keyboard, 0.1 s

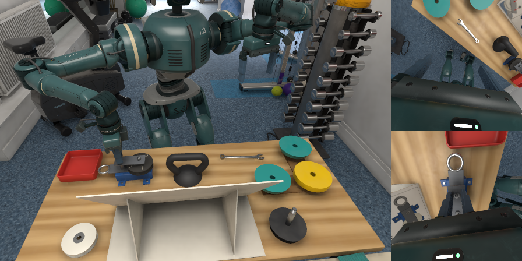R -255 564 550, 1 100 0, -27 0 96, 20. L 201 343 720, 0 100 0, -87 0 -49, 110. Base. Camera 655, 0 63 77, 100 0 0

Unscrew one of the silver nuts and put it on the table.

R> x20
